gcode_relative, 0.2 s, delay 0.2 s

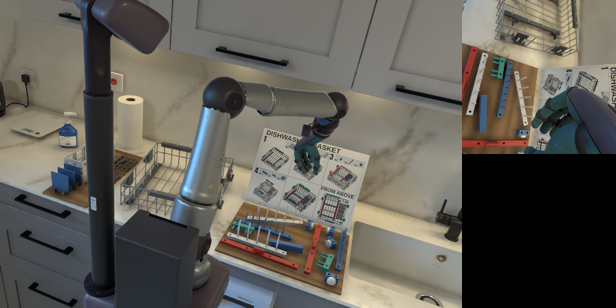R 472 -225 315, -2 -38 -93, 47 81 -34, 25, tips 15 27 124, 21 67 125, 4 67 125, -12 67 122, -28 70 109. Base. Camera -632 -269 900, 85 23 -47, 33 -94 13

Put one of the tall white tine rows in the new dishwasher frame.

G91 G1 X16.0 Y13.8 Z-29.2 A3.7 B-2.3 C-6.5 S25.3
